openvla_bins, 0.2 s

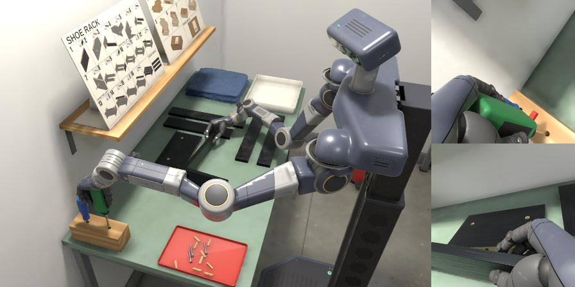R -18 -14 1710, -33 90 -27, -93 -26 26, 9, tips 18 36 124, 25 60 125, 3 60 124, -13 60 121, -27 60 109. L -366 182 1198, -4 83 55, 77 38 -51, 33, tips 29 -23 123, 21 -73 126, 4 -67 125, -12 -62 121, -28 -67 109. Base. Camera 1093, 0 -79 -62

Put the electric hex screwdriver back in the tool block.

128 128 128 128 128 128 0 128 128 128 128 128 128 128 128 128 128 128 128 128 128 128 128 130 130 128 128 128 49 128 128 128 128 128 128 128 128 128 128 131 127 128 128 128 128 128 128
